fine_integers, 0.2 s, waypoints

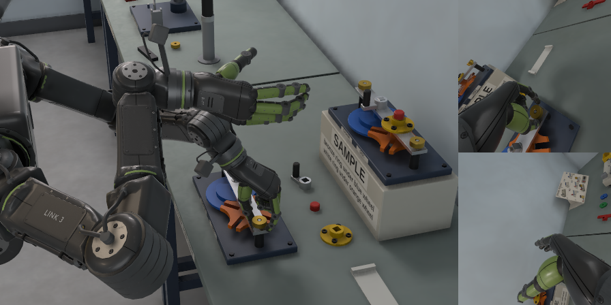R 489 -225 482, 90 44 4, 43 -88 -21, 96, tips 15 -12 123, 21 106 124, 4 106 125, -13 107 122, -28 104 102. L 509 -88 80, 0 0 -100, -87 50 0, 14, tips 3 -28 124, 26 -69 125, 6 -44 70, -10 -42 62, -22 -41 56. Base. Camera 142 -1241 1027, 22 81 -54, 96 -26 -1
48932,-22520,48201,-18907,-2257,-18645,9600,1494,-1203,12306,2111,10564,12424,395,10632,12533,-1255,10667,12163,-2815,10435,10223,50909,-8811,7995,15697,-27200,43,1358,284,-2787,12438,2588,-6858,12520,645,-4432,7023,-978,-4206,6172,-2199,-4075,5557,0,0,0

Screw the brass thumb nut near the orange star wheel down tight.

48890,-22519,48226,-18901,-2271,-18663,9600,1492,-1200,12307,2112,10562,12425,393,10631,12533,-1256,10666,12164,-2816,10434,10224,50856,-8820,7973,15688,-27196,60,1729,1602,-2636,12436,1472,-6889,12520,643,-4432,7033,-979,-4204,6107,-2182,-4076,5561,-5,-6,-2
